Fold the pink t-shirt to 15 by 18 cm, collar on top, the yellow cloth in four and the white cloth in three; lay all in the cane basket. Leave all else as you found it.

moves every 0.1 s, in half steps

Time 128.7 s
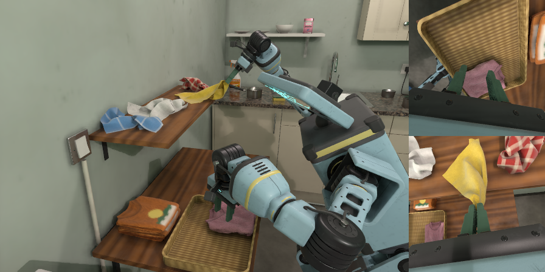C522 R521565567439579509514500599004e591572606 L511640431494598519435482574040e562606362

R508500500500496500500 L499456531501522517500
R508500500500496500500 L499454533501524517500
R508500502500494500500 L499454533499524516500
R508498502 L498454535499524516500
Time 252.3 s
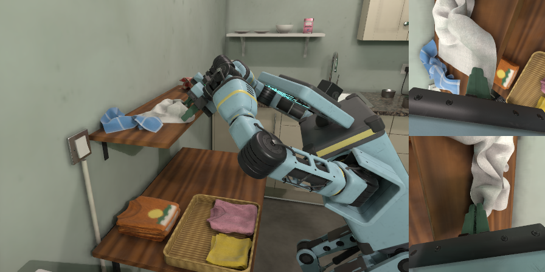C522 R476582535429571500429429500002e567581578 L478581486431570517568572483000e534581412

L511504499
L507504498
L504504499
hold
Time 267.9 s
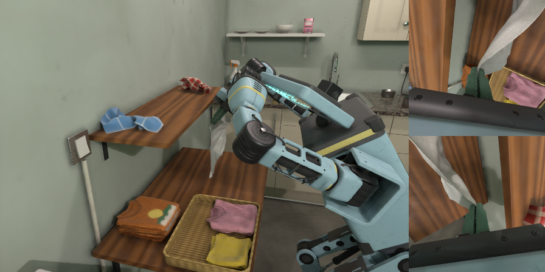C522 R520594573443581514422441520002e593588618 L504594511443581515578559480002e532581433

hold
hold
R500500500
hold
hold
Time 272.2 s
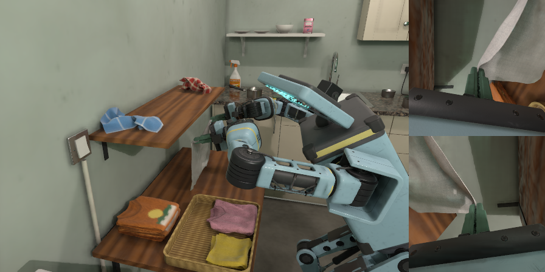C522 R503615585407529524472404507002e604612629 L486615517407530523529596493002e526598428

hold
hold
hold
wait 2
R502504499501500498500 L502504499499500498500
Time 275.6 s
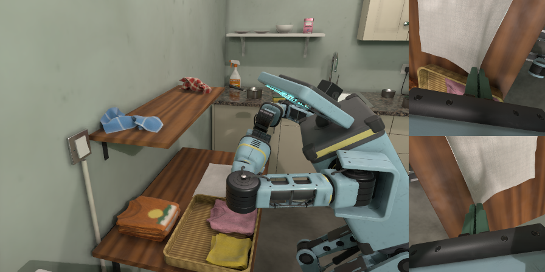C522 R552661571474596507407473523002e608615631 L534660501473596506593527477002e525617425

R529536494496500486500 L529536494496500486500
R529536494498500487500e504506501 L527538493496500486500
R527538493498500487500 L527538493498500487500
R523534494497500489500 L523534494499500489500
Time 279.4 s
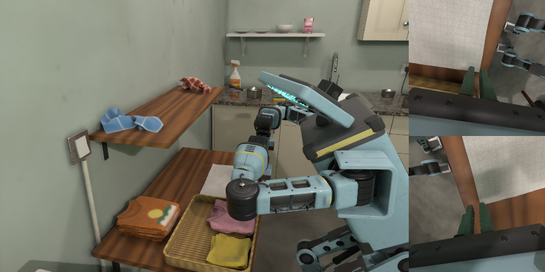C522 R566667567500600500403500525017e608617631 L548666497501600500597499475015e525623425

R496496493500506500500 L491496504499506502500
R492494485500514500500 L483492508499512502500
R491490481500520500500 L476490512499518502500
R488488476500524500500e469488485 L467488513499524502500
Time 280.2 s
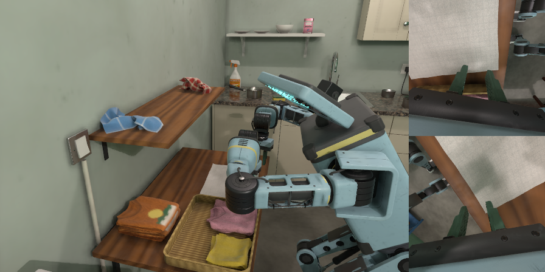C522 R562663558500600500415501553036e597615626 L537662503498600498585500447036e525620429

R486492469500528500500 L466492517497528503500
R488494469500528500500 L466494517498528501500e499484516
R488494469500528500500 L466494517499528502500
R489496468500528500500 L468494518499528504500
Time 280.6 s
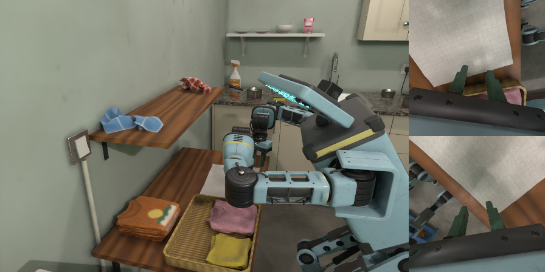C522 R559661551501600500429500570036e590614621 L529660507496600497572500430036e525617432

R489498468500528500500 L468496518497528503500
R488498469499528502500 L467498520497528503500
R488498469499528502500 L467498520499528504500
R489500468498528499500 L469500520501528504500
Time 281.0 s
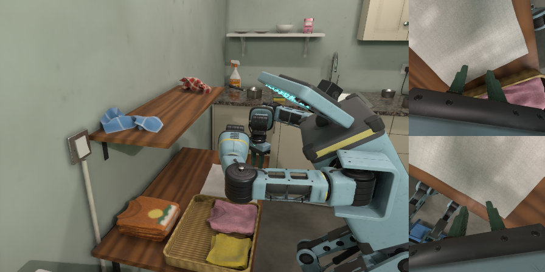C522 R556661544500600500446500584036e583613616 L522660511494600496555500416036e525616437

R489502466498528499500e473490471 L469502520501528504500
R488504463500528500500e471492471 L467504522498528506500
R488504463500528500500 L468502524498528506500
R488506463500526500500 L468504524500528506500
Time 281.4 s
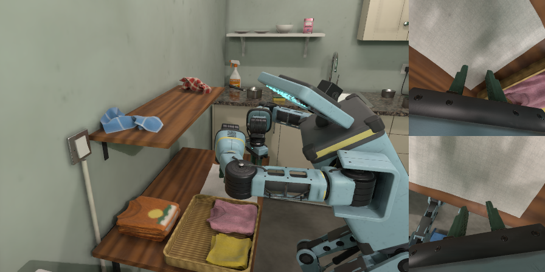C522 R553662536501600500465500594036e577612610 L515660516490599497536501407036e525615441

R486506461500526500500 L468506524500528506500
R488508461500528500500 L468510524498528506500
R488510463500528500500 L470510525498528506500
R489510466499528502500 L472510523500528506500
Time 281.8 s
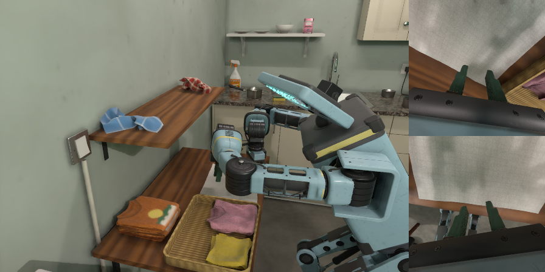C522 R550663528501600500486500599036e571613602 L508662521485599499515501401036e526615446

R489512468499528502500 L475512522500528506500
R491514472500526500500 L477514520500528506500
R492516477500526500500 L478516519498528506500e503498511
R495518482500526500500 L481518515498526506500
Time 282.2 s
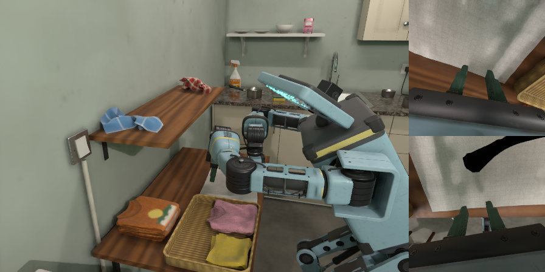C522 R548666522500600500506500600036e567614596 L503665525481598502493500400036e526616449

R496520484498524499500 L486518513500524506500
R497530489498514499500 L491532508501514502500
R498540493 L494540507
R499536498 L496534505
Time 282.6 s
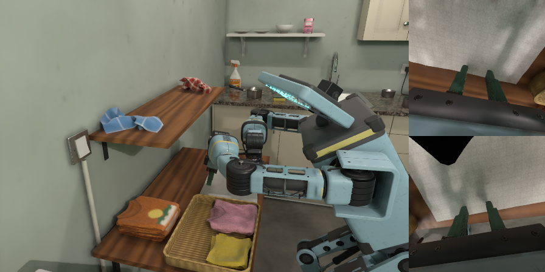C522 R548673519501600500518500598036e566618594 L501671528480598504482500402036e527619450

R500522500 L498522501
R501510498 L498510499
hold
R500500500
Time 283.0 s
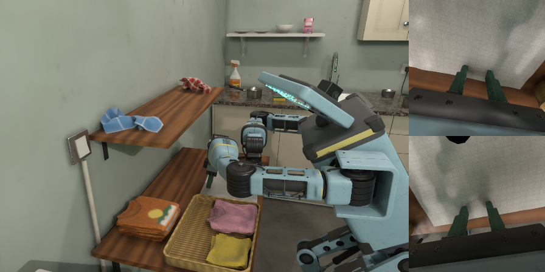C522 R548676519501600499517500598036e566620594 L501674528479598504482501402036e527621450

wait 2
R500502500 L500502500
R500504500
R500506500 L500502500
R500508500 L500502500
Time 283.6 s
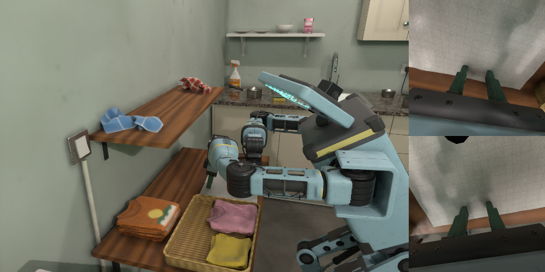C522 R548676519500600499517500598036e566620594 L501675528479598504482501402036e527621450

L498504499
R499506502500500500497 L498504501500500500497
L499502504
R501506504500500500497 L501504504500500500497
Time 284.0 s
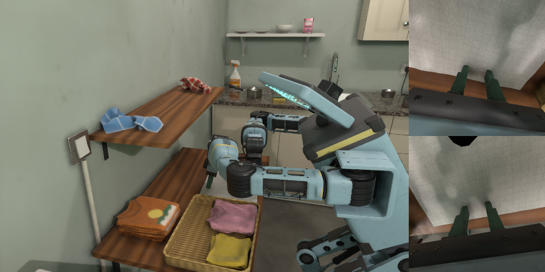C522 R548676519500600500517500598032e566620594 L500675528479598504482500402031e527621450

R500506506500500500497 L500504506500500500497
R500506506500500500497 L500504506500500500497
R502506509500500500497 L502504509500502500497
R502506509500500500497 L502504509500502500497
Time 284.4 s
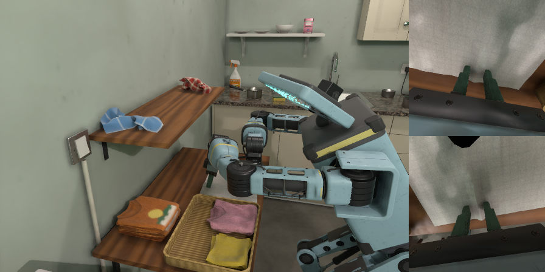C522 R548676521500600499517501598025e567620595 L501675529479598504482500402026e527621452

R502506509500500500497 L502504507500500500497
R502506509500500500497 L502504507500500500497
R502506509501500498497 L502504507500500500497
R502508507501500498497 L500504506501500498497
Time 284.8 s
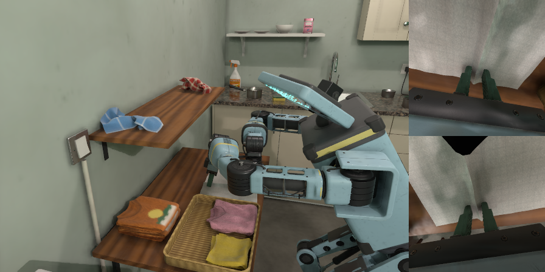C522 R548676522500600499518501598019e568620597 L501675530479598504482500402020e528621453

R502506507500500500497 L500504508501500498497
R502506509500500500497 L502504509502500501497
R502506509500500500497 L502504507502500501497
R502508509500500500497 L502504507500500500497
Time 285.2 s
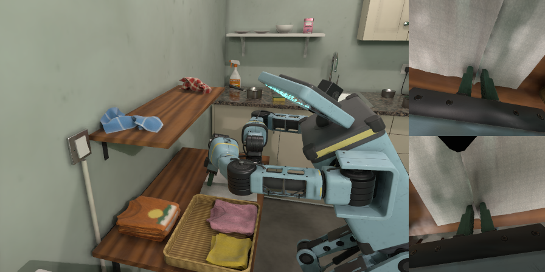C522 R548676523500600499517501598012e568620598 L501675531479598504482500402015e528621454

R500506506501500498497 L500506506500500500497
R501506504502500499497 L501506504500500500497
L500504500501500498497
R500508500500500500497 L500504500501500498497
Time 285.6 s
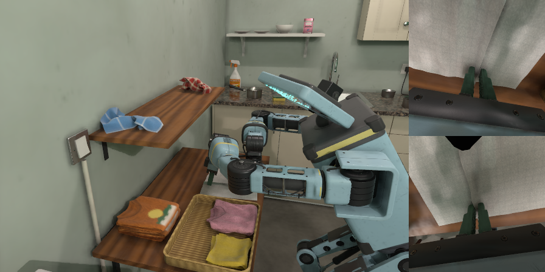C522 R548676524500600500517500598003e568620598 L501675532479598504482500402008e528621454

L500506500500500500500
R500506500 L499506502500500500497
hold
L500506500500500500497
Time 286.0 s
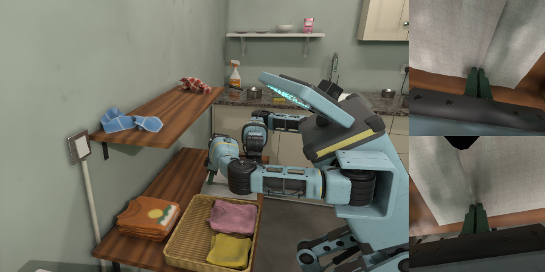C522 R548676524500600500517500598002e568620598 L501675532479598504482500402002e528621455

hold
hold
R500502500 L500502500501500498507
R500496500 L500496500
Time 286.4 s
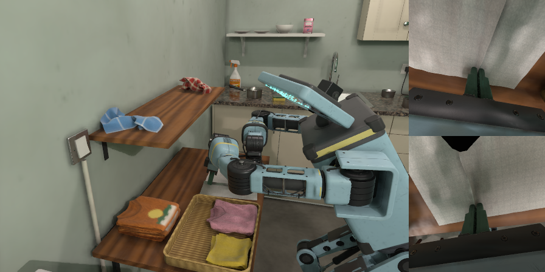C522 R548676524500600500517500598002e568620598 L501675532480598504482501402002e528621454

R499486502 L499486502502500499500
R501474504 L501476504504502499500
R502468507 L502470507506502500500
R504466509 L503468511507500498500
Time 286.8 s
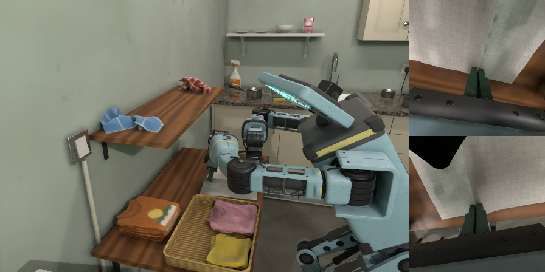C522 R549671525500600499517500598002e569618599 L501670533480598508481504402002e528620454

R502468513 L502468515507502498500
R503468518496502501500 L503470518511502499500
R504470522494500500500 L504470522513502500500
R505472526494500500500 L505472526513502500500
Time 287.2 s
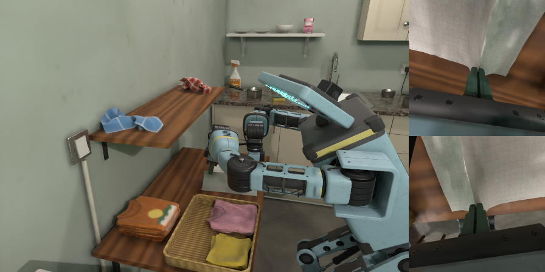C522 R549664529500600496518504598002e572615603 L502663537481597516480512403002e528618454

R506476529496500501500 L506476529511504499500
R506480529493500502500 L506480529511504499500
R504484530491500502500 L506482529513502500500
R506488531491500502500 L506486531513502500500
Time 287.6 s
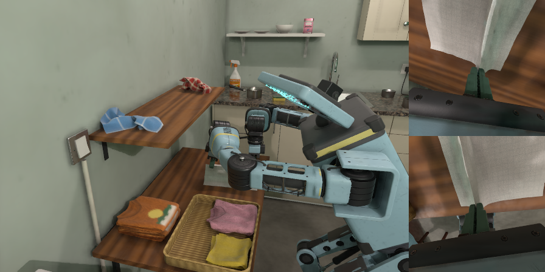C522 R551659535498600491518510598002e578614611 L504659544483595525478521405002e528617455

R506488531489500501500 L507488533513502500500
R507490533489500501500 L507490533511502497500
R506492535489500501500e543502538 L507492533511504497500
R506494535489500501500e546500536 L506494535513504500500e503498511
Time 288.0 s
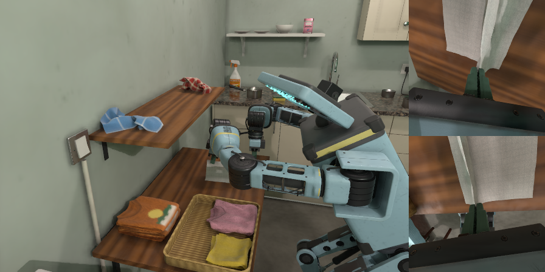C522 R552657543497598482518518597002e587615619 L505657551485593533476529407002e529618458

R507496533489500501500 L507496533511502499500e504498514
R505500533489500501500 L507498533509502496500
R505506533489500501500 L507506533509502496500
R505510533489500501500 L507508533509502498500
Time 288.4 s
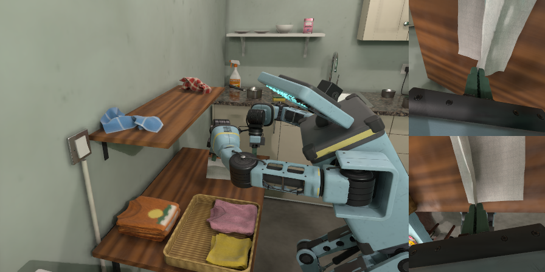C522 R553658550496597474517526595002e597617626 L507657559487591540475536410002e530619462

R507512533489500501500 L507512533509502498500
R507512533491500504500 L507514533509502496500
R506516531491500502500 L506516531509502496500
R504516528489500501500 L504516528507500498500
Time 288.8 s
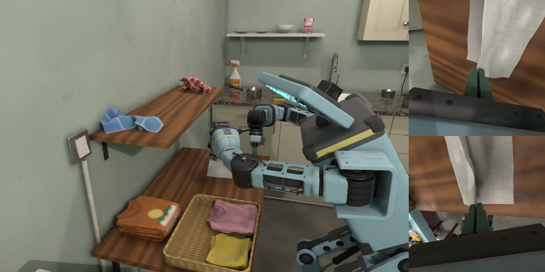C522 R555661557495594467517533593002e608620631 L508660565490588546475543413002e532622466

R504518528489500501500 L504518528507500498500
R505522526491500502500 L506520529
R505524524491500502500 L505524526504502499500
R505526524491500502500 L505526524505502497500
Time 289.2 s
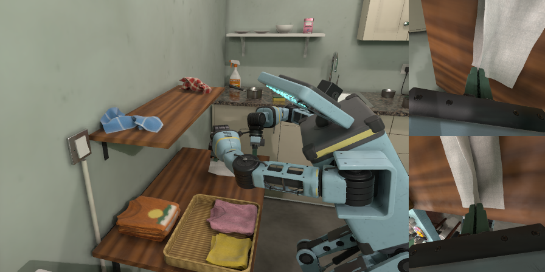C522 R556666563493592461516540590002e617622634 L509665572491587549475546415002e535625470

R502528521491500502500 L506528521505500497500
R501528519491500502500 L505528520505500497500
R504526516491502502500 L502528515
R503524511 L502524513502500499500
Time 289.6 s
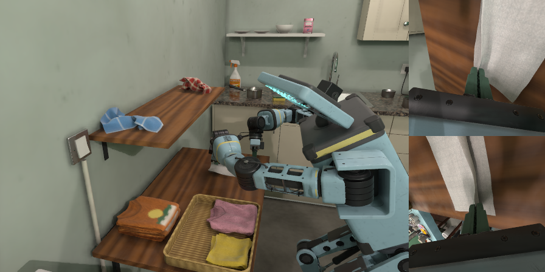C522 R557672567492589455516546587002e624624635 L510671576493585552476549416002e537629474

R502518509496500501500 L502518507501500498500
R501512504 L501512502
hold
L499502502
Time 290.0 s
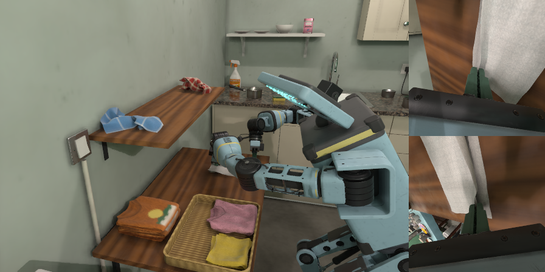C522 R557674568492588454516547587002e626624636 L510673576494585552476549416002e538630475

hold
hold
hold
R500496500500500500509 L500496500501500498515
R499494502 L500492500502500499509
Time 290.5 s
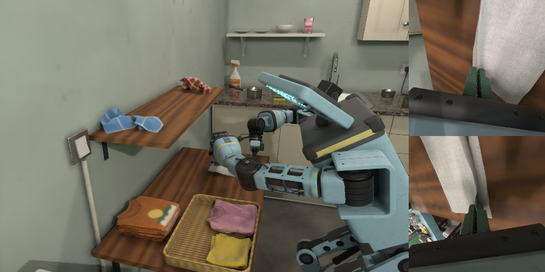C522 R557674568492588454516547587010e626624636 L510673576495585552476549416011e538630475

R499494502
L500498500
hold
hold
R499500504502500499500 L501498504
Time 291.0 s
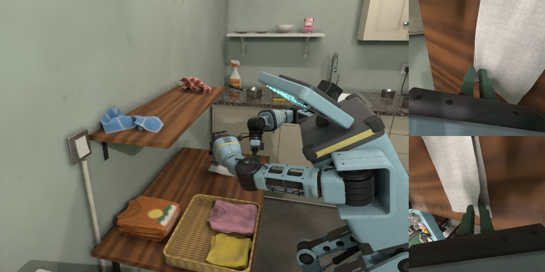C522 R557673568492588454516547587011e626624636 L510672576495585553476550417011e538630475

R500498508504500499500 L502498509502502501500
R503498511504500499500 L503498511504502499500
R504500514504500499500 L502500513504500499500
R504500516504500499500 L503500518504500499500
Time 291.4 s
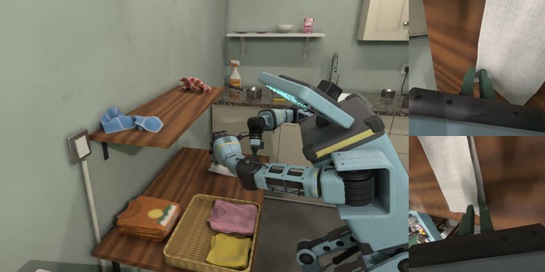C522 R558673570492590457516544588011e627624636 L511672579495584555476552418011e539630476

R503500518504500499500 L503500518504500499500
R501498517504500499500 L504498516504500499500
R502496515504500499500 L504496516504502499500
R503490511506500500500e500488500 L501490511
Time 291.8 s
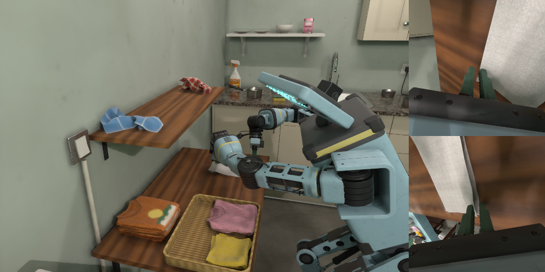C522 R558672574493591460517541590011e628623636 L512671582496582557476555420011e541630479

R502482507509500498500 L500480506
R499474498513500498500 L499472498498498501500
R496472491517500499500 L497472489493498502500
R496474484517500499500 L497476482491498502500
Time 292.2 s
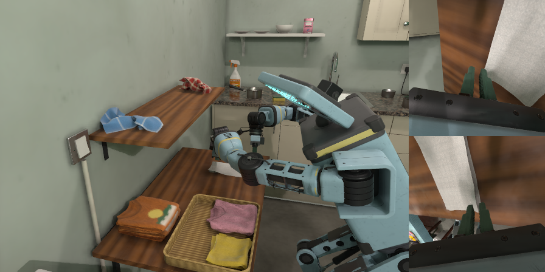C522 R558667574494595468517532593011e624621636 L512666582495583555476553419011e541627480

R499480483513500498500 L496480484491498502500
R499490489509500498500 L499490489
Le495488496
L500500500
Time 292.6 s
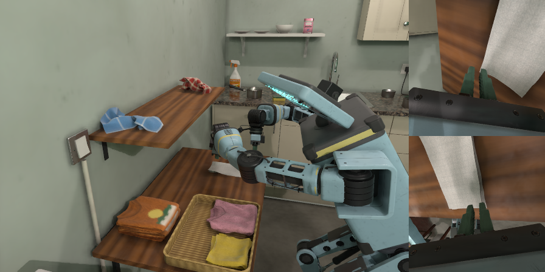C522 R558664571495597475518525595011e619620634 L511664580494585552476550417011e540624479

hold
R500500500500500500527 L500500500500500500527
R498500493 L500500494498500499500
R498500485504500501500 L498502487496500501500
